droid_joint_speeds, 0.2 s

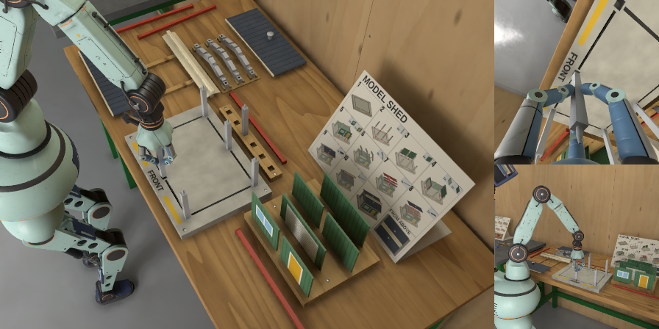R joints 40 13 126 8 36 -51, 278 -246 96, 0 0 -100, 100 6 0, 11, tips 0 -13 146, 13 8 146, -12 6 146. Torso joints 285. Base. Camera 107 -1098 1218, 27 53 -81, 89 -45 0

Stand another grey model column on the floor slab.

[0.00, 0.00, 0.00, 0.00, 0.00, 0.00, 1.00, 0.000, 0.000, 0.000, -0.001, -0.003, -0.005, 0.000, 0.000, 0.000, 0.000, 0.000, 0.000, 0.00]
